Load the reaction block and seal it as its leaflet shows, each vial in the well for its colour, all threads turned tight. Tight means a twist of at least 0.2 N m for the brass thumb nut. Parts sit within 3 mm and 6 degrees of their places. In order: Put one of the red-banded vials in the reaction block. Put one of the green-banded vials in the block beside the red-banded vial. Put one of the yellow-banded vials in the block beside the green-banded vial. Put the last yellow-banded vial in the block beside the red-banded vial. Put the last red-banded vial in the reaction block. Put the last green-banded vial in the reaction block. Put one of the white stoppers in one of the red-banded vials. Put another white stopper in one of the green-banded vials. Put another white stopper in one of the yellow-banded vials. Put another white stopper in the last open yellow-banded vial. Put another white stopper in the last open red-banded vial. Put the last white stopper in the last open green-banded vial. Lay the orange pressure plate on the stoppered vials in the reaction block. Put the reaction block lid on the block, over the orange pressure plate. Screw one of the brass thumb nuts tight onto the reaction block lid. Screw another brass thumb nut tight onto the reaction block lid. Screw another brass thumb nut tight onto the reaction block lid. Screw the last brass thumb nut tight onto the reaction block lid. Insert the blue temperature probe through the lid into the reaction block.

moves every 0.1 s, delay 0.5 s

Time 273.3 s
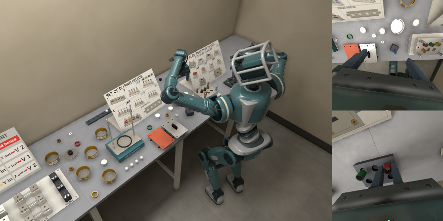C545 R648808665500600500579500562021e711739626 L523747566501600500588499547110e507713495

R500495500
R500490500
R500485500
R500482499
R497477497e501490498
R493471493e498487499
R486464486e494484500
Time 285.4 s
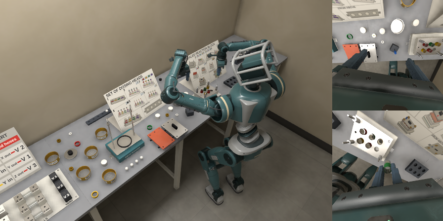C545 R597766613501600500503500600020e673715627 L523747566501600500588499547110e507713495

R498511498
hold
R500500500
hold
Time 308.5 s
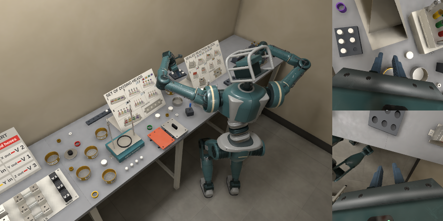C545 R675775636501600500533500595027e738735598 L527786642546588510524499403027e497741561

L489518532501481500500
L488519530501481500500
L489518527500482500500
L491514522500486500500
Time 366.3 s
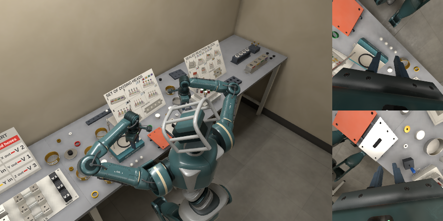C545 R529775533501600500481500598027e602735531 L458767451500600500471500404037e419719388

R500480500e500479500 L500480500e500479500
R500488500e501484500 L500488500e499484500
hold
hold
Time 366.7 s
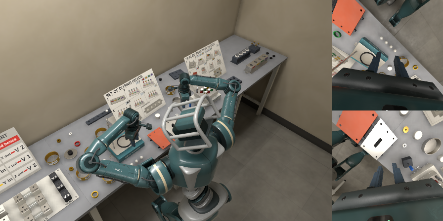C545 R529768533501600500481500598027e602729531 L458761451500600500471500404037e419714388

hold
hold
hold
R494504495499488500540
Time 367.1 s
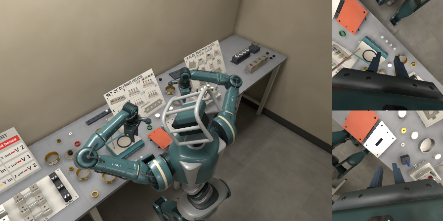C545 R529760532501600500481500598027e602720531 L458752451500600500471500404037e419705388

R488509489498475499540
R484513485498467499540
R483515483497463499540
R483515483497462498540e478503506
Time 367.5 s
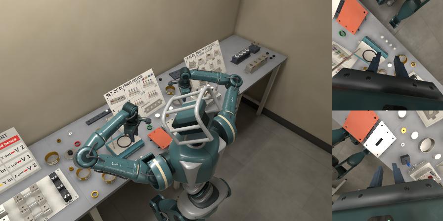C545 R529760532501600500481500598027e602720531 L458752451500600500471500404037e419704388

R483515484498462498540e476502505
R482515484499462498540e474502504
R482515484499462497534e472503504
R483515484499462497500e471504503
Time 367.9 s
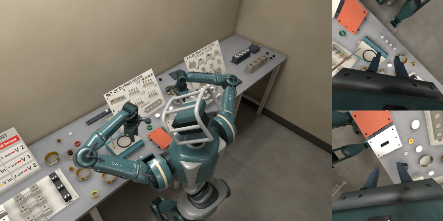C545 R524764527502600498445503583054e598721533 L458752451500600500471500404037e419704388

R483515484499462497500e472505502
R483515485500462497500e472506501
R482515485500462497500e471507500
R481517484501462497500e469506498
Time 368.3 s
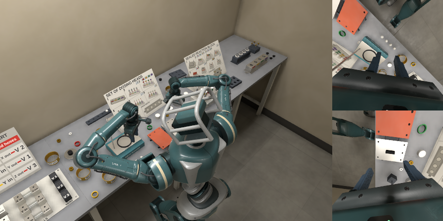C545 R516771520508600498409508540090e587723535 L458752451500600500471500404037e419704388

R479520483501464497500e468508497
R477527481501469498500e467512496
R476533480501476499500e466514494
R478536481501487499500e468516493
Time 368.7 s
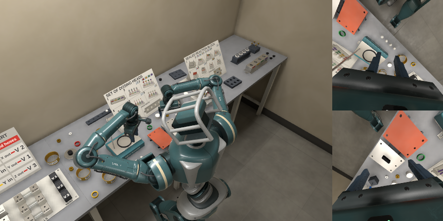C545 R508777513513599503402513483110e574725536 L458752451500600500471500404037e419704388

R480535483500496500500e473517493
R486528487
R491519491
R495509496
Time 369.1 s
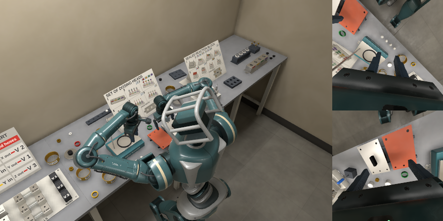C545 R499788505514598511423517438110e560729535 L458752451500600500471500404037e419704388

R498502499
R500500500
hold
R501501500
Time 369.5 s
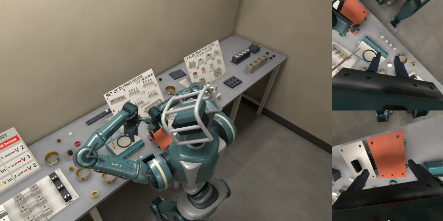C545 R492801499514598512428518433110e548735532 L458752451500600500471500404037e419705388

R502510501
R504519501
R504521502
R503518502
R502515502
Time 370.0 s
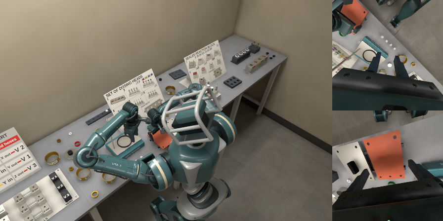C545 R491803498513598512428518433110e547737531 L458752451500600500471500404037e419705388

R502513502
R503508503
R504502504
R503500502
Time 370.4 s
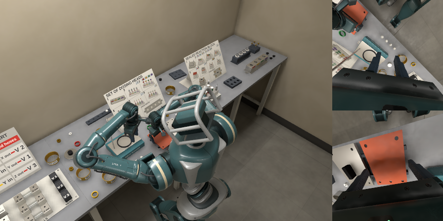C545 R492810499513598512428518433110e547741532 L458752451500600500471500404037e419705388

R501500501
hold
hold
R500500500499500501500
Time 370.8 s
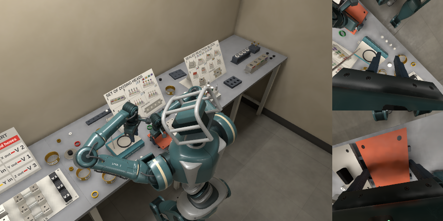C545 R493815500513598512428518433110e548744532 L458752451500600500471500404037e419705388

R500502500498500503500
R500503500496500505500
R500503500494500507500
R499503500493500507500
R499503499494500506500
R499503499496500504500e508502502
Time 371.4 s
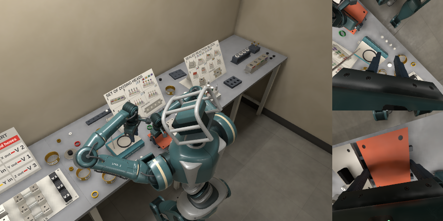C545 R494815500513599511428517433110e549744533 L458752451500600500471500404037e419705388

hold
hold
hold
hold
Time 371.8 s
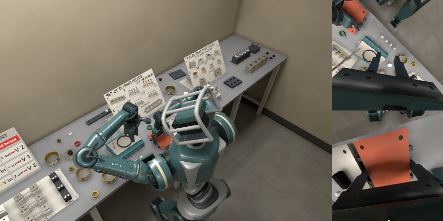C545 R494816500504600504427505432110e556746535 L458752451500600500471500404037e419705388

R500501499499500501490
hold
R500500500
R500500500500500500500
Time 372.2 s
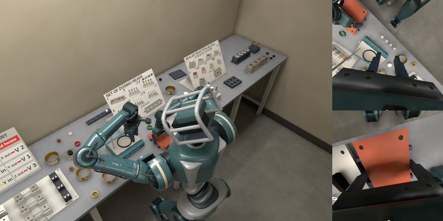C545 R494816500501600501427501432110e558746535 L458752451500600500471500404037e419704388

hold
hold
R500488500
R500473500
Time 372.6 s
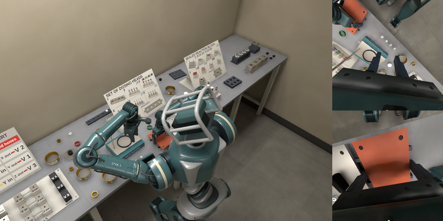C545 R494816500500600500427500432110e558746535 L458752451500600500471500404037e419704388

R501459501
R503452503500502500500
R510452508500510500500e514473501
R518458514500521500500e524475502
R525472519500531500500e532485503
R530486523499538499500e538493503
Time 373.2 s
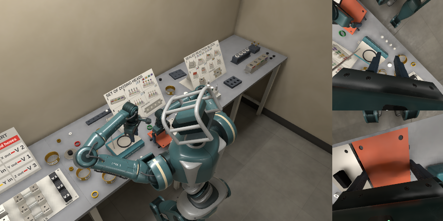C545 R494811500500600500427500432109e559744536 L458752451500600500471500404037e419704388

R531493525499540499500e540497502
R531495525500540500500e538498499
R532495525500541500500e539499497
R532495525500541500500e538500495
